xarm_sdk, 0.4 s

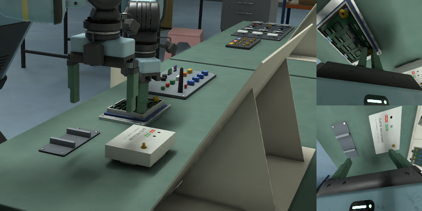R 610 -268 114, 1 0 -100, 100 5 1, 109. L 579 -44 37, 1 -1 -100, 76 -64 1, 13. Base. Camera 1104 -1095 412, -39 87 -30, 90 43 5
right.set_servo_cartesian([610.0, -267.8, 114.3, 179.4, 0.0, 92.9])
right.set_gripper_position(845)
left.set_servo_cartesian([578.6, -43.7, 37.2, 179.5, 0.1, 49.8])
left.set_gripper_position(104)
base.move(0.0, 0.0, 0.0)

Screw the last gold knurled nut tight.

right.set_servo_cartesian([610.2, -267.7, 114.2, 179.4, 0.0, 92.9])
left.set_servo_cartesian([578.7, -43.5, 36.9, 179.3, -0.3, -2.2])
left.set_gripper_position(0)
base.move(-0.2, 0.2, 0.0)
